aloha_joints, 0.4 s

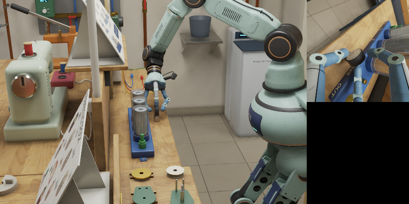R joints 33 53 91 47 72 -95, 442 -114 33, 3 76 -64, 87 29 39, 44, tips 0 -30 147, 26 15 147, -26 15 147. Torso joints 291. Base. Camera 603 1614 747, -8 -92 -37, -100 9 -2
[0.581, 0.921, 1.584, 0.828, 1.250, -1.655, 0.31, 0.000, -0.030, 0.147, 0.026, 0.015, 0.147, -0.026, 0.015, 0.147, 0.291, 0.000, 0.000, 0.000]

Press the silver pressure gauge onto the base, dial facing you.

[0.569, 0.929, 1.588, 0.833, 1.240, -1.662, 0.31, 0.000, -0.030, 0.147, 0.026, 0.015, 0.147, -0.026, 0.015, 0.147, 0.291, 0.000, 0.000, 0.000]
